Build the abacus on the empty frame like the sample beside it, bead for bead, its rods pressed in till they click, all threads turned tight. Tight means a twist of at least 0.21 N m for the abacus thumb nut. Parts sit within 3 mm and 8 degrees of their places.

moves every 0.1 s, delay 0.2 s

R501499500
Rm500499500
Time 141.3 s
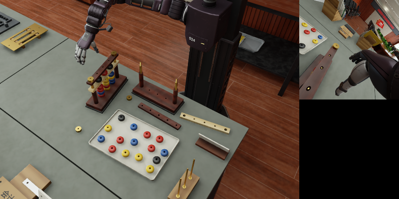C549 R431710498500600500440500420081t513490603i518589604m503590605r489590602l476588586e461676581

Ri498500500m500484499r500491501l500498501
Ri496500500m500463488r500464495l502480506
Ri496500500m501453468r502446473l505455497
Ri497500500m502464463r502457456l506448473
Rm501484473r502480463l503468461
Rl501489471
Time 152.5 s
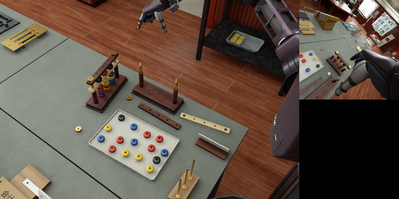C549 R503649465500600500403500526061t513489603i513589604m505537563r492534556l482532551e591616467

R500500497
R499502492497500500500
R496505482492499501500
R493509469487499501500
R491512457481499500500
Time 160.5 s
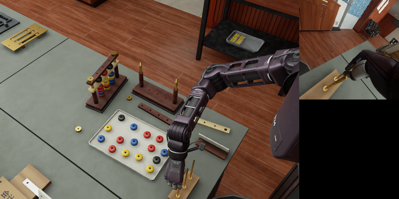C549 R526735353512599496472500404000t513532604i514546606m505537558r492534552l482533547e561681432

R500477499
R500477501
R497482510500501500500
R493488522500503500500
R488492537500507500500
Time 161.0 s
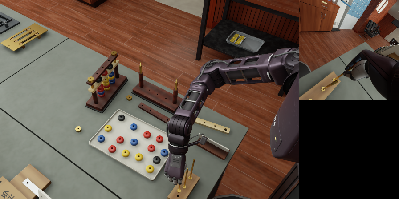C549 R526725354512599496472500404000t513532604i514546606m505537558r492534552l482534546e560678434

R486494547500510500500
R485497551500512500500
R486498551500512500500e520486527
R487499551501512500500
R487499552501512500500
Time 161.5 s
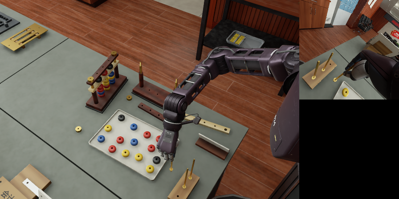C549 R519722376511599494457499410000t513532604i514546606m505537558r492534552l482534546e567673446

R489500552500513500500
R491500553500513500500
R494500553501512500500
R495500553501512500500
R496501553500513500500
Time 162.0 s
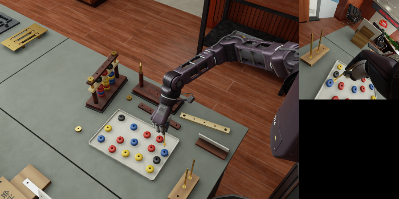C549 R514722407509599492436500423000t513532604i514546606m505537558r492534552l482534546e581666459

R498502553500513500500
R501502554501513500500
R503502553501512500500
R504503553500512500500e515491508
R505503553500512500500t502505499m500500499r500500499
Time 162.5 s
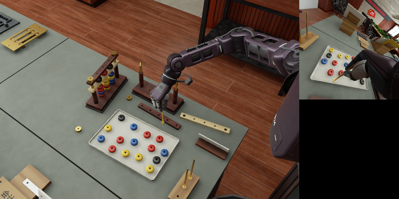C549 R513723436508599490420500440000t513532604i514546606m505537558r492534552l482534546e590663464

R506503554501513500500
R508504552501513500500
R509505551501512500500
R509506547500510500500
R507507538500507500500
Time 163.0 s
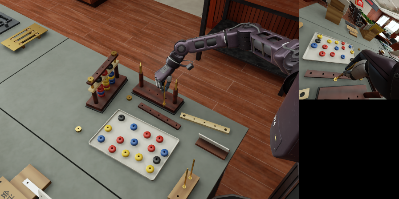C549 R516725461505599489409500458000t514532605i514546606m505537557r492534551l482534546e595661466

R506508526501504500500
R503505512
hold
hold
hold
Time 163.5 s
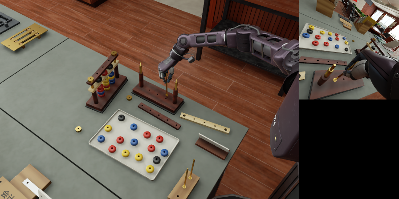C549 R519729476504599488406500466000t514532605i514546606m505537557r492534551l482534546e595663465

hold
hold
R500499500
hold
hold
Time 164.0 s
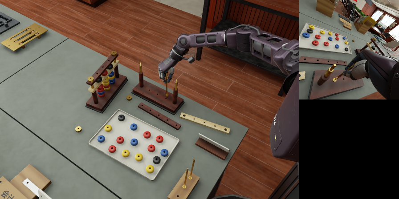C549 R519729476504599489406500466000t514532605i514546606m505537557r492534551l482534546e595663465

hold
R499500498
R497501498
R497501498
R498501498
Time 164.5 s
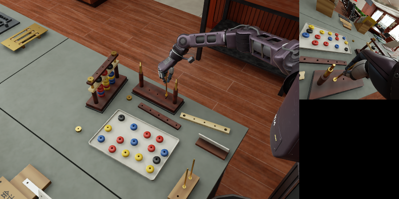C549 R519729477504599489406500466000t514532605i514546606m505537557r492534551l482534546e594663465

R500501498
hold
hold
hold
hold
R501500500t500506498
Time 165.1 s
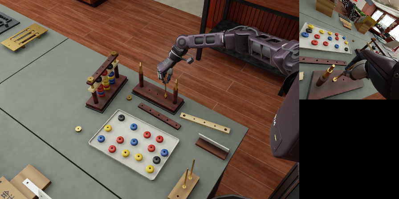C549 R518730476504599489406500466000t514532605i514546606m505537557r492534551l482534546e593663464

hold
R501501499
R500501499
R500502499
R501502499
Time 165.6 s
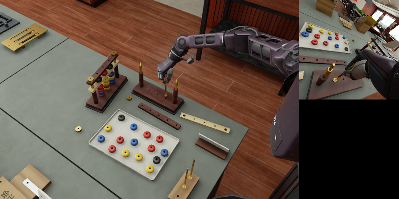C549 R518730477504599489406500466000t514532605i514546606m505537557r492534551l482534546e593664464

R502504499
R500499499
hold
R499499499
hold
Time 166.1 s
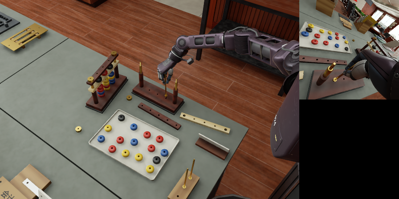C549 R518730477504599489406500466000t514533604i514546606m505537557r492534551l482534546e592664464

hold
hold
R500497498
R500495498
hold
hold
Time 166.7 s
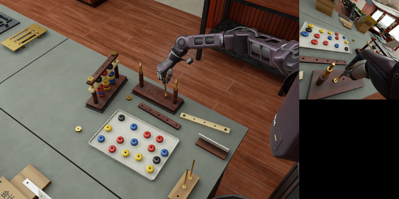C549 R518730477504599489406500466000t514533604i514546606m505537557r492534551l482534546e592664464

Rt500504499i501493498
hold
hold
R500499498
R501500497
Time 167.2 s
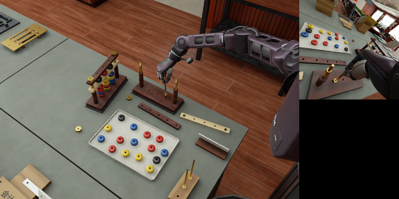C549 R518730477504599489406500466000t513532605i514545606m505537557r492534551l482534546e593664464

R501500496i500495498
R501501496
R500501497
R500501498
R500501499
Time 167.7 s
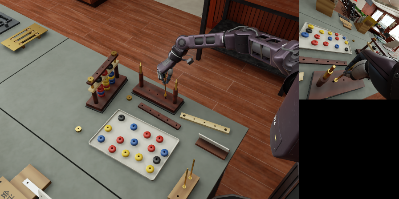C549 R518730476504599489406500466000t513532605i514545606m505537557r492534551l482534546e593664464

R500502499
R501503499
R503505499
R499499498
hold
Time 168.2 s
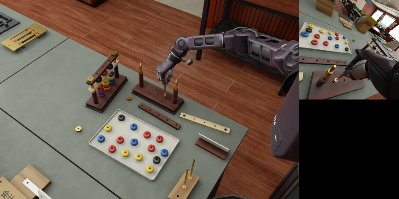C549 R518731476504599489406500466000t513532605i514544605m505537557r492534551l482534546e593664464

hold
hold
hold
hold
R500498499
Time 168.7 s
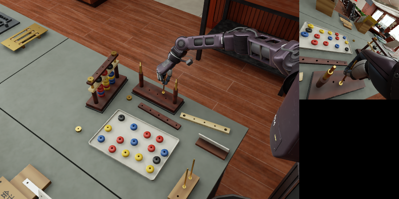C549 R517731475504599489406500466000t513534604i514542605m505537557r492534551l482534546e592665464

R500496499
hold
hold
hold
R500499499499503500500
R499498500499506500500
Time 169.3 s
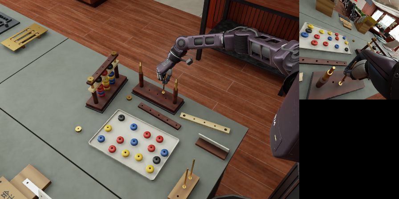C549 R517730475504599489406500466000t513534604i514542605m505537557r492534551l482534546e592664464

R500498501498508500500
R500499501498510499500
R500499502498513499500t500503499
R499499502498514500500
R500499502497515500500t500503499
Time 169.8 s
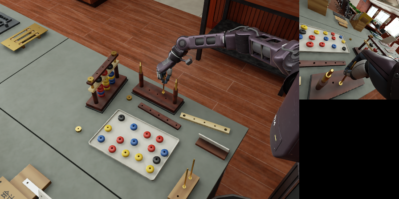C549 R517730476503599485402500479000t513534604i514543605m505537557r492534551l482534546e595663465

R499498502497515500500
R499498502497515500500
R498499502497515500500
R499499503497514500500
R499499502498512501500
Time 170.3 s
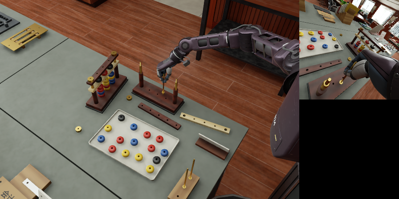C549 R516730478499598480400500503000t513535604i514542605m505537557r492534551l482534546e597662466

R499499501498510501500
R499499500499508500500
R500499500499505500500
hold
hold
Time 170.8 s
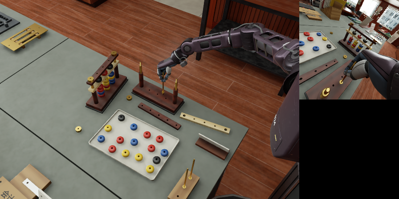C549 R515729479494597477403500524000t513534604i514543605m505537557r492534551l482534546e599661467

hold
hold
R501499500499500500500
R501499501498500501500
R502499503497500501500
R502499505496500501500
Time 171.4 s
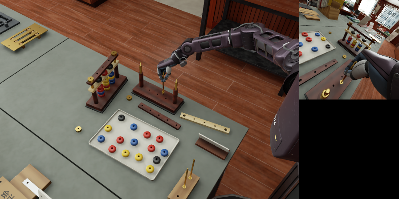C549 R515729479494597475403500525000t513534604i514542605m505537557r492534551l482534546e599661467

R502499506495500501500
R502499506494500501500
R502499505495500501500
R502500503496500502500
R501500502497500501500
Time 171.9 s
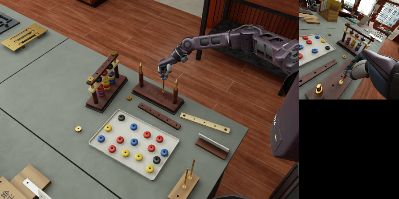C549 R516729483492594467403500525000t513534604i514543605m505537557r492534551l482534546e598664465

hold
R500499500499500500500
hold
hold
R501499499
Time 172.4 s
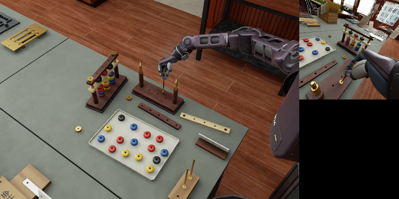C549 R517729484490592463403500525000t513534604i514543605m505537557r492534551l482534546e597665465

Rt500501500i500500499m500500502r500500501l500499501
Rt500496500i499506500m500500504r500500502l500499502
Rt500492500i499509500m500500505
Ri499509501r500500502l501499502
Rr500500502l500500501
R500499499501500500500l500500501
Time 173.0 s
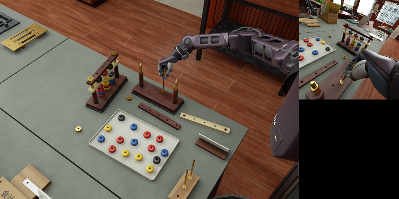C549 R517729484490592463403500525000t513531604i514547605m505536561r492534553l482533548e597665465

R500499499505500499500r500500502l500500501
R501500499509500498500
R501500499512500497500e503487506
R501501500514500496500
R501500500514500497500
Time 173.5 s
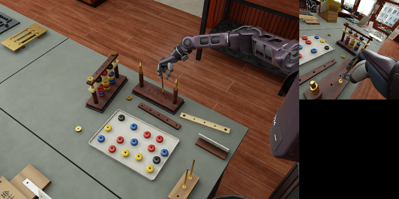C549 R517729484492595469403500525007t513526604i513553606m505537562r492534555l482533550e598663465

R501501500512500497500
R500500499507500498500
R500500499503500499500
hold
Ri500498499
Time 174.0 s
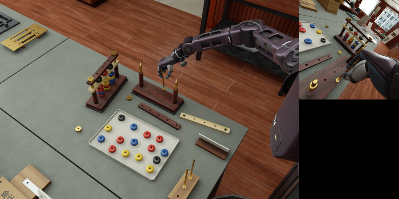C549 R517730485497599489403500525007t513526604i513553606m505536562r492534555l482533550e599658467

Rt500504499i500494498m500500499r500500499l500500499
Ri500495499m500500498r500500497l501500498
Rm500500497
Ri500499500m500500497l501500498
Rt500501501i500499501m500500502r500500502l500500502
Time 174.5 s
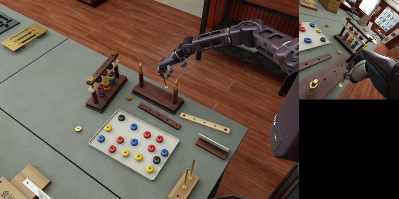C549 R517730486497599490403500525002t513528604i513549604m505537561r492534554l482533549e599658467

Ri500498501
Rt500501501
Rt500503500i501495500
Rt500504500i501495500
Rt500504500
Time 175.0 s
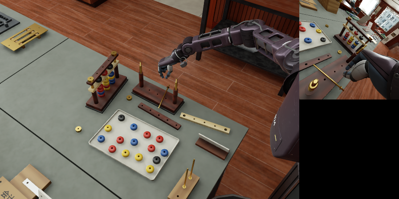C549 R517730486497599490403500525000t513530604i513547605m506536562r492534555l482533550e599658467

Rt500504500
Rt500504500
Rt500504499i501494498m500500499l500500499
Rt500504498i501493498m500500498r500500498l500500498
Rt500505498m500500497
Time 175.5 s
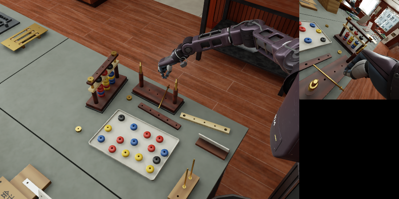C549 R517730486497599490403500525000t513534605i514544606m505537562r492534555l482533550e599658467

Rm500500497r500500498l500500498
Rr500500498
Rt501500500i499503501
Rt500486502i498516503m500500501
Rt499470502i498534502m500500503r500500501l501500501
Rt500464500i499541498m500500504r500500502
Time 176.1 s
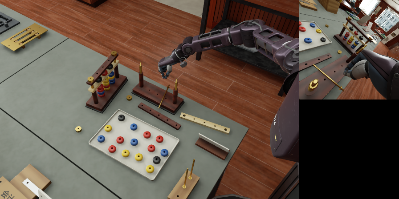C549 R517730486497599490403500525000t513533605i514544606m506537558r492534552l482533547e599658467

Rt501471497r500499502
Rt501482496i500517496r500500502l500500502
hold
Rt500495499
hold
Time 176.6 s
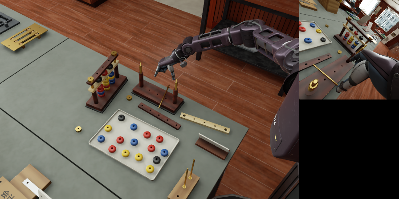C549 R517730486497599490403500525056t513493604i513586605m506537562r492534554l482533549e599658467

hold
R500487499t500507501i500495501
R500474499t500511498i500489497
R501464499t500514492i500488494
R501462498t500513488i500487487
R501465498t500511489i501489490
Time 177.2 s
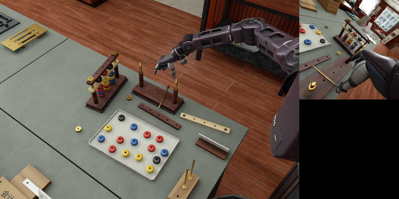C549 R517725486497599490403500525051t513496604i512582605m506537562r492534555l482533550e600656468

R500471498t501511493i501490493
R500483499t501510497i501490498
Rt501510499i501488500
Rt500505500i500499500
Rt500501499i500500499m500500498r500500499l500500499
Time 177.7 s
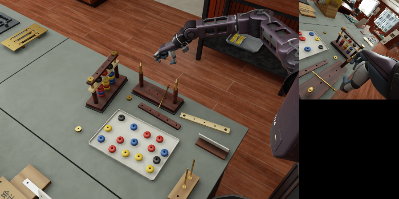C549 R517710486497599490403500525020t514516591i514562592m505537562r492534555l482533550e604649470

Rt500503500i500496500m499500500r500500501l500500501
R500499498t500499500i501496499r499500500l500501500
Rt500498500i501495499m500500499r500500499l500500499
Rt500503500i500498500m500500501r500500501l501500500
Rr500500501l500500501 B498498502
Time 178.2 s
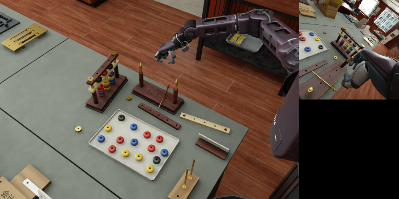C549 R517710486497599490403500525013t514520591i515556591m505536562r492534555l482533550e604649470

Rm500500501l500500501 B493493510
Rt500500499i500499500 B485485521
Rt500501499i500497499m500500498r500500498l500500498 B477477532
Rt500499500i500499500m500501500r500500499l500500499 B470470541
Rt500502500i500498499m500500499r500500499l500500499 B465464549
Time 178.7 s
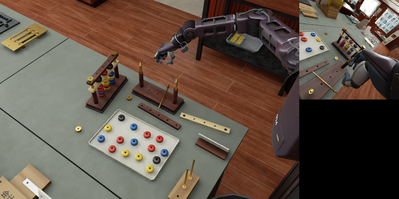C549 R516710484498599490403500522009t514524590i515555592m505536562r492534556l482533550e604649472

Rt501500500i500499500m500500501r500500501l500500501 B461459556
Rt500502499i500498499m500500499r500500499l501500499 B458455561
Rt501501500i500501500m500500501r500500501l501500501 B455452565
Rt500501501 B454451567
Rt500500501l500500501 B455452566
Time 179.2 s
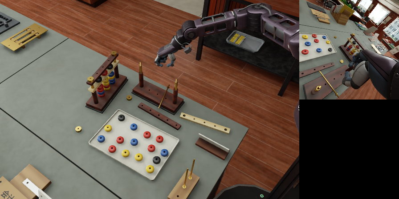C549 R516710479500599489400500504008t514524590i515553591m505536561r492534555l482533549e604649483

B457454562
B460457558
B464462552
B469468544
B475475535
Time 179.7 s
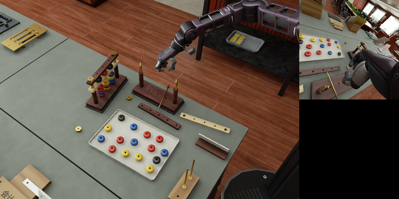C549 R518710471502599489402500480007t515525591i515554591m505536562r492534556l482533550e602649496

B482482525
B489489515
B496495506
B498494507
B496487515
